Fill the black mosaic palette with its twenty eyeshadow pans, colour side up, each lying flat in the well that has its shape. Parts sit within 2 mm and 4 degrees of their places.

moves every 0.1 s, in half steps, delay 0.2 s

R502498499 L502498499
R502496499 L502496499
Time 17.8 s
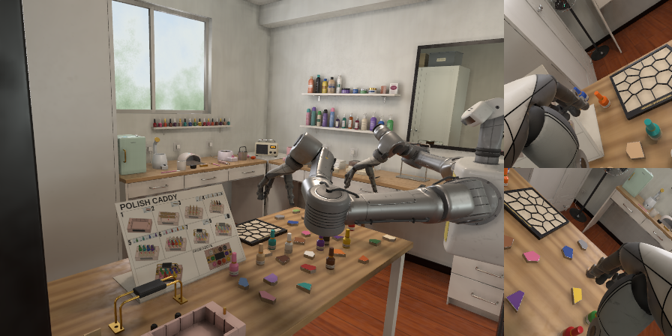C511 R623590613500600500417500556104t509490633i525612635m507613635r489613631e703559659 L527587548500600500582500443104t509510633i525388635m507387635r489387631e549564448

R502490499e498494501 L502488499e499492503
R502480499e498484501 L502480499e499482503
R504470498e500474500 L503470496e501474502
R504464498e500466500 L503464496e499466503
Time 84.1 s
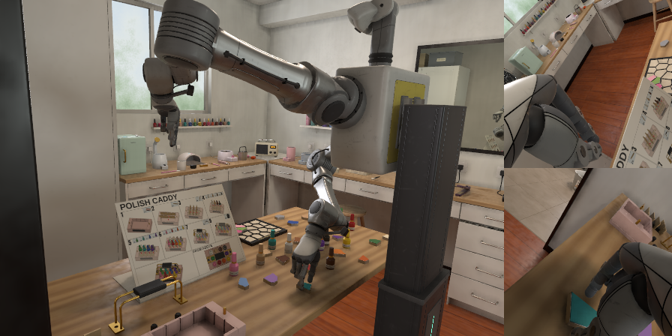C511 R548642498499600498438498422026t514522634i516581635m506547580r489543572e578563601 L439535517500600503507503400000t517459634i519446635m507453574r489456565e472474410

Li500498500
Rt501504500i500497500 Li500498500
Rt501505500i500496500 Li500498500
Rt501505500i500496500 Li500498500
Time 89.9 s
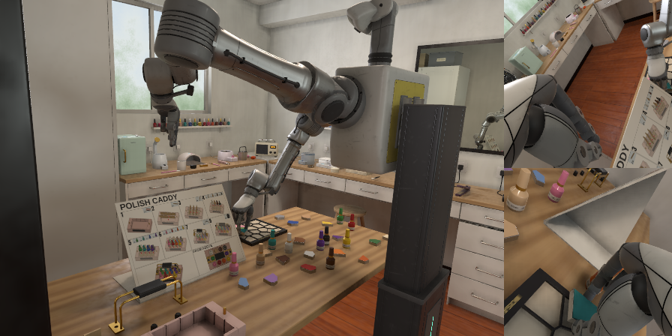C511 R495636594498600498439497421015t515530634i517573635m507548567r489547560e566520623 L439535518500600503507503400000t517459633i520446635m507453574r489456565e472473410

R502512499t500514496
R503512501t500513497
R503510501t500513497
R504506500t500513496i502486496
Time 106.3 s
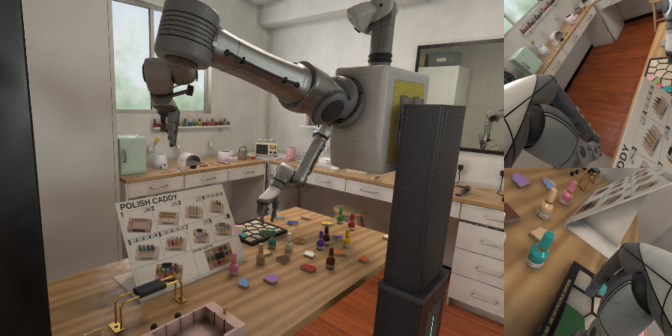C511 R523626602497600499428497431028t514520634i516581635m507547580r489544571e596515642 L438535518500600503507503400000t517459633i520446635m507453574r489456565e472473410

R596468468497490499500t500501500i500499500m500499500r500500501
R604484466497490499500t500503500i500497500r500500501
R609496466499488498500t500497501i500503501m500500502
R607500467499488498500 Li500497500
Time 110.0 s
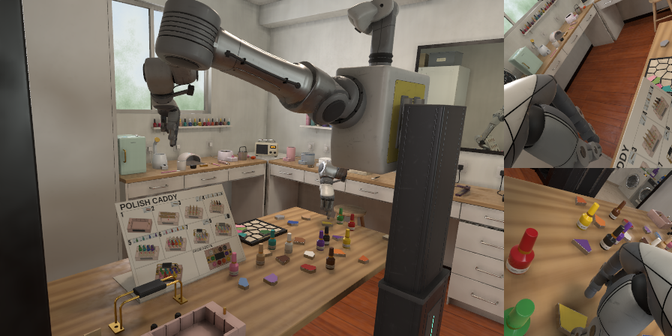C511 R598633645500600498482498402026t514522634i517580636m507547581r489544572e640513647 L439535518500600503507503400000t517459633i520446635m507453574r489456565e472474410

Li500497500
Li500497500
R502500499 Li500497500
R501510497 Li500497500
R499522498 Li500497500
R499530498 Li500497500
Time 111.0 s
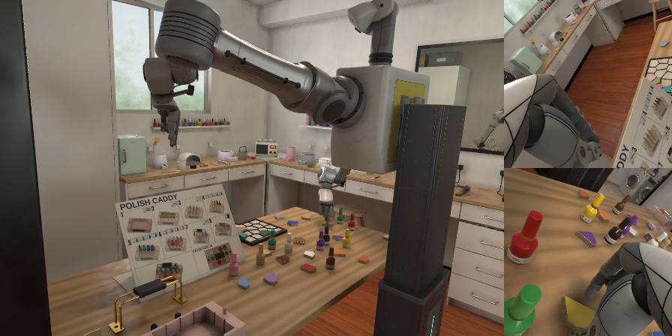C511 R597640645500600497482497402026t514522634i517580636m507547581r489544572e637519646 L439534518500600503507503400000t517459633i520446635m507453574r489456565e472474410

hold
Li500497500
Rt501503500i500497500 Li500497500
Rt501506500i500494500 Li500497500
Rt501506500i500494500 Li500497500
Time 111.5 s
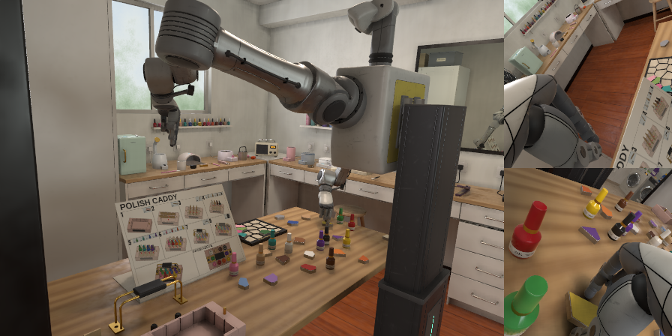C511 R597643645500600498482498402025t514522634i517580636m507547581r489544572e636522645 L439534518500600503507503400000t517459633i519446635m507453574r489456565e472474410

Rt501505500i500493500 Li500497500
Rt501504500i500493500 Li500497500
Rt500501500i499498499 Li500497500
Rt500505499i500494498m500500499r500500499 Li500497500
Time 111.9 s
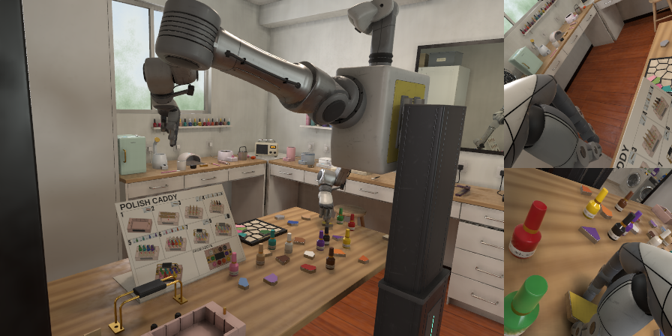C511 R597643645500600498482498402016t515528634i517573636m507547581r489544572e636522645 L439534518500600503507503400000t517459633i520446635m507453574r489456565e472474410

Rt501511497i502489497m500500497r500500497 Li500497500
Rt501515496i502485496m500500496 Li500497500
Rt501515496i502486496r500500497 Li500497500
Rt501515496i502485496m500500497r500500497 Li500497500
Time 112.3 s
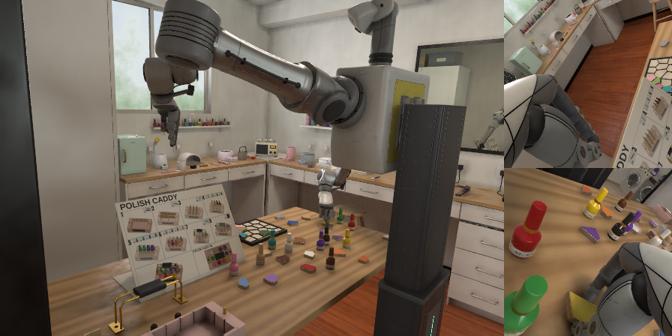C511 R597643645500600498482498402014t515529634i517571635m507547579r489544570e636522645 L439534518500600503507503400000t517459633i520446635m507453574r489456565e472474410

Rt501515496m500500497r500500497 Li500497500
Rt501514496m500500497r500500497 Li500497500
R502494499t501514497m500500497r500501497 Li500497500
R502476499498496501500t501514497m500500497r500501497 Li500497500
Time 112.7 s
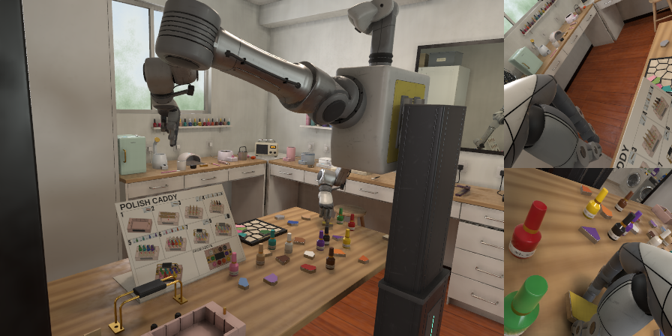C511 R597643645500600498482498402014t515529634i517571636m507547575r489544566e636522645 L439534518500600503507503400000t517459633i520446635m507453574r489456565e472474410

R499456498500492500500t501514497m500500497r500501497 Li500497500
R494438497500482500500t501515496m500500497 Li500497500
R486426496500470500500t501515496m500500497r500501498 Li500497500
R471422493500456500500t501515496m500501498 Li500497500
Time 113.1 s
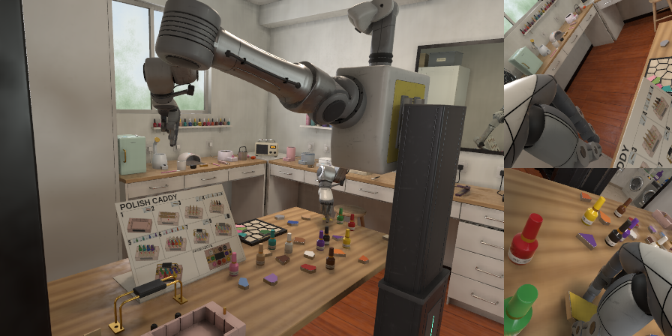C511 R597636645500600498487498401014t515529634i517570635m507547571r489545562e637518646 L439534518500600503507503400000t517459633i520446635m507453574r489456565e472474410

R455424493499448498500t501515496m500501498r500502499e445458507 Li500498500
R440438490499444498500t501515496
R430456488499440498500t501515496
R424472487499438498500t501515496 Li499497500
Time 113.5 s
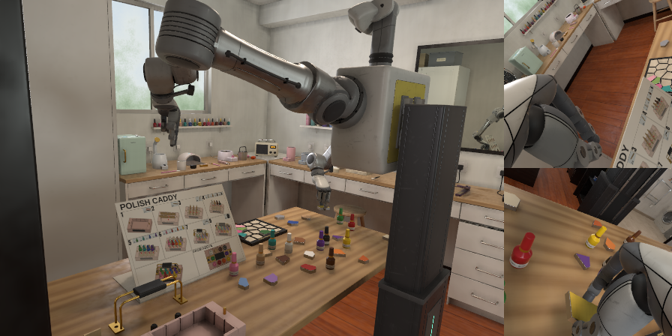C511 R589620644500600498520498402014t515529634i517571636m507548568r489547560e631506649 L439534518500600503507503400000t517459633i520446635m507453574r489456565e472474410

R423484485499438498500t501515496 Li499497500
R424492487501438497500t501515496 Li500497500
R426496486501436497500t501515496 Li500497500
R426498486500436500500t501515496 Li500497500
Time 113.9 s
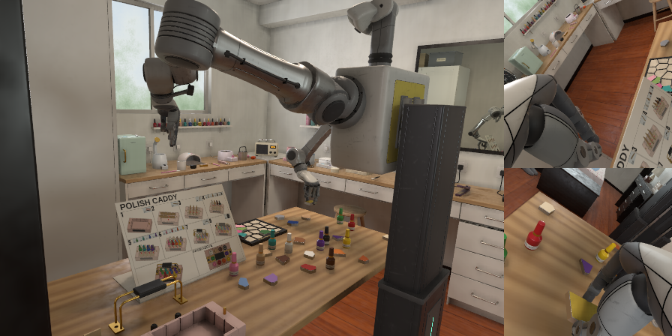C511 R573615642501600498562498421014t515529634i517571636m507548567r489547560e612504648 L439535518500600503507503400000t517459633i519446635m507453574r489456565e472474410

R426500486500436500500t501515496e411516462 Li500497500
R428498485502436499500t500515496e416514459 Li500497500
R429500486502438499500t500515496 Li500497500
R426500486503438501500t500515496 Li500497500
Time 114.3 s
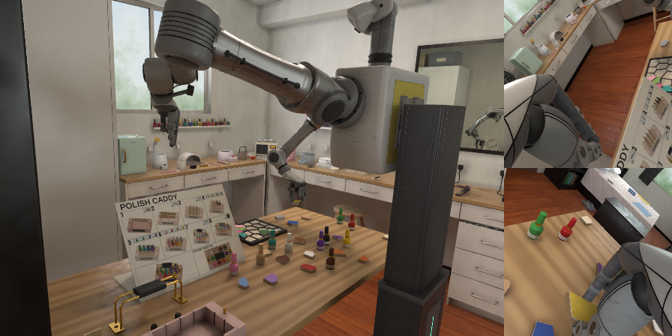C511 R557615640502600498591497459014t515529634i517571636m507548567r489547560e591506642 L438535518500600503507503400000t517459633i520446635m507453574r489456565e472474410

R423500485501438502500t500515496 Li500497500
R423504485501438502500t500515496 Li500497500
R424512487503438501500t500515496 Li500497500
R424526487503440501500t500515496 Li500497500
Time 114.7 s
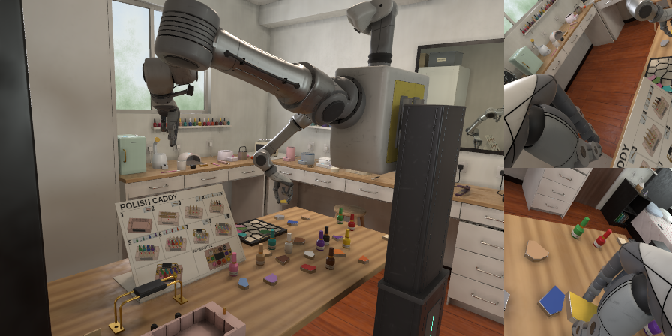C511 R540615638503600499600497504014t515529634i517571636m507548567r489547560e574507633 L438535517500600503507503400000t517459633i520446635m507453574r489456565e472474410

R428540485501442502500t500515496 Li500497500
R443556488501448502500t500515496 Li500497500
R461568492501456502500t500515496e480568454 Li500498500
R479564495501468502500t500515496
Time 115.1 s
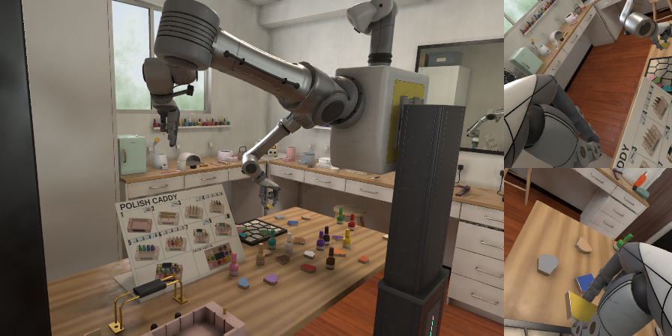C511 R523622636503600500588497547014t515529634i517571636m507548567r489547560e561511621 L438535517500600503507503400000t517459633i520446635m507453574r489456565e472474410

R494552497501478502500t500515496
R499528498501488502500t500515496
Rt500515496
Rt500515496
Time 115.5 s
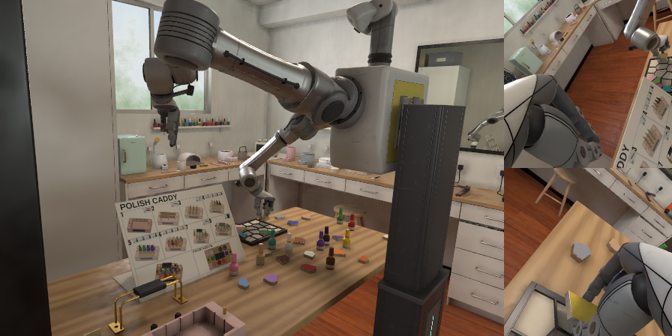C511 R519635635503600501576497565014t515529634i517571636m507548567r489547560e558523614 L439534518500600503507503400000t517459633i520447635m507453574r489456565e472474410

R504498498501500502500t500515496
Rt500515496
Rt500515496
Rt500515496
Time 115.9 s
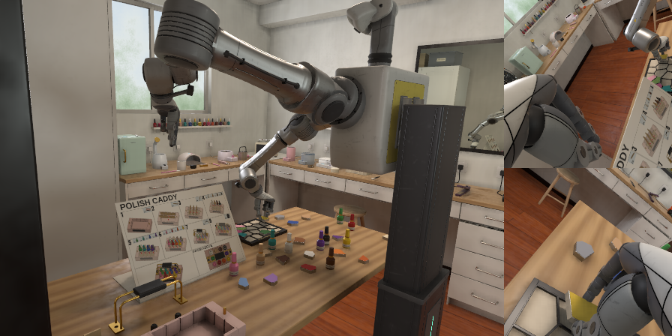C511 R519635635502600502576497565014t515529634i517571636m507548567r489547560e558524613 L438535517500600503507503400000t517459633i520447635m507453574r489456565e472474410

Rt500515496
R504498500t500515496
R505498502t500515496
Rt500515496 Li500497500
Rt500515496
Rt500515496 Li499497500
Rt500515496 Li499497500
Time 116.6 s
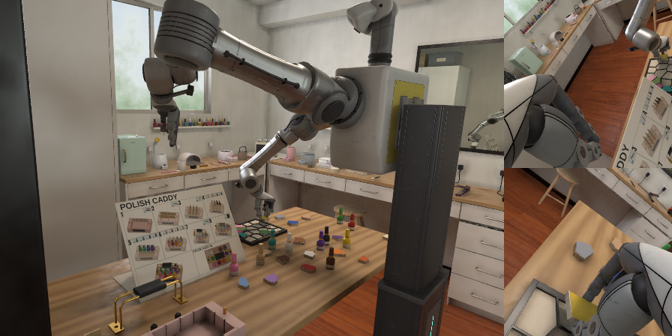C511 R519635635502600502576497565014t515529634i517571636m507548567r489547560e558524613 L439535517500600503507503400000t517459633i520446635m507453574r489456565e472474410

R504500498t500515496e506514499 Li500497500
R502504499t500515496e507518496 Li500497500
R503508501501502502500t500515496e506520494 Li500497500
R502512499t500515496e504524491 Li500497500
R503512501t500515496e504522491 Li500497500
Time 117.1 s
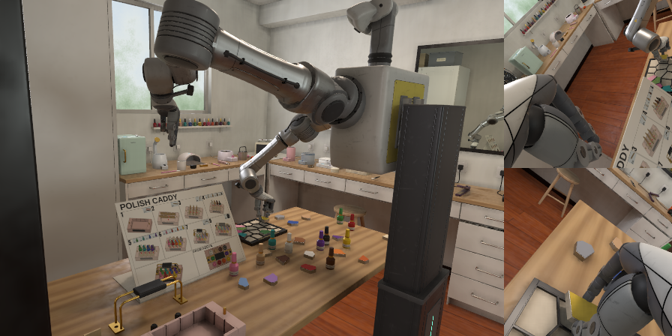C511 R519636635502600502576497565014t515529634i517571636m507548567r489547560e559525614 L439535517500600503507503400000t517459633i520446635m507453574r489456565e472474410

R504512498t500515496 Li500497500
R504510498t500515496 Li500497500
R504506500t500515496 Li500497500
R503502501t500508498i501493498 Li500497500
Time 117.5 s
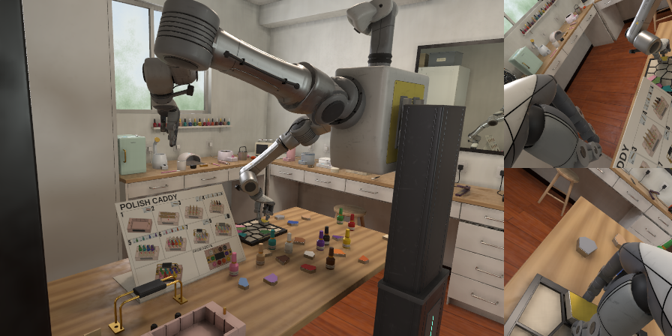C511 R519639635502600502576498564014t515529634i517571636m507548567r489547560e559529613 L439535518500600503507503400000t517459633i520446635m507453574r489456565e472474410

Rt500501500i500501500 Li500497500
Rt500499500 Li500497500
Ri500501500 Li500497500
Ri500501500 Li500497500
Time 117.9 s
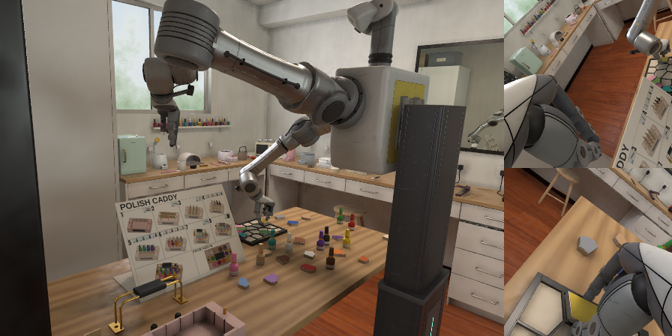C511 R519640635502600502576497564016t515527634i516571635m507548567r489547560e559530612 L439535517500600503507503400000t517459633i520446635m507453574r489456565e472474410

Rt500499500i500502501 Li500497500
Rt499496500i500507501m500500501 Li500497500
Ri500508501m500499506r500498505 Li500497500
Ri500509500m500498508 Li499498500
R505502502498500501500t500501500m500498508r500499506
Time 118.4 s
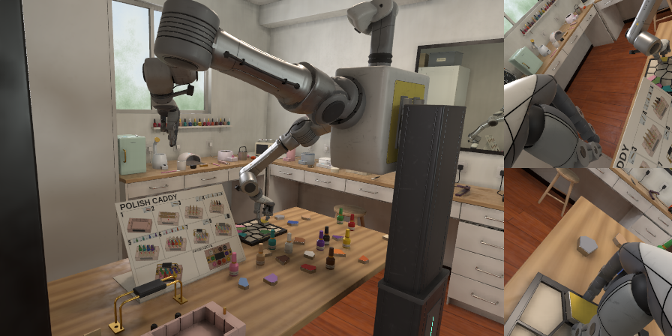C511 R519640635502600502576497564019t514525634i516572635m507548568r489547560e559530612 L439535517500600503507503400000t517459633i520446635m507453574r489456565e472474410

Rt500501500i500501500m499500506r500499506
Ri500498500m499501504 Li500497500
Ri500497500m500501503r500499504 Li500497500
Rr500499502 Li500497500
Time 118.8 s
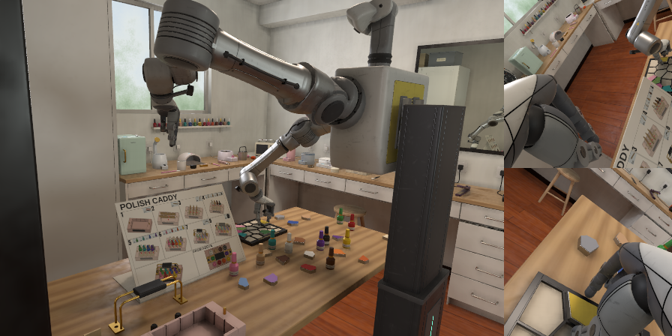C511 R519640635502600502576498564024t514523634i516580636m507546576r489545566e560530612 L438535518500600503507503400000t517459633i519446635m507453574r489456565e472474410

Rm500500501 Li500497500
Li500497500
Li500497500
R504484498 Li500497500
R504462498500502500500 Li500497500
